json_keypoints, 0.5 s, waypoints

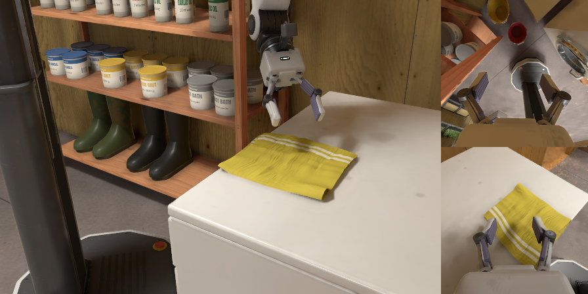R 460 -394 921, 4 -82 -58, -100 -5 0, 69. L 564 248 986, 0 0 -100, 0 -100 0, 96. Camera 214 -1146 1252, 12 89 -44, 99 -16 -4
{"right": {"points": [454.7, -296.4, 990.0, 504.4, -391.9, 920.8, 415.6, -396.7, 920.8]}, "left": {"points": [564.2, 247.7, 1106.4, 564.1, 189.8, 986.4, 564.0, 305.8, 986.5]}}

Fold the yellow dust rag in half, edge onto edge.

{"right": {"points": [477.3, -327.1, 983.5, 491.1, -429.8, 907.4, 403.9, -400.9, 908.0]}, "left": {"points": [564.2, 247.7, 1106.4, 564.0, 189.9, 986.3, 564.0, 305.9, 986.5]}}
